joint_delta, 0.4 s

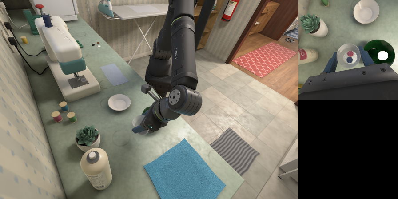R joints -97 39 73 -29 83 -59, 55 565 99, 50 -14 -85, -28 -96 -1, 65. Camera 32 876 565, 1 -69 -73, -98 -15 12

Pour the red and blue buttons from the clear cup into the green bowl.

R500497458632556581495
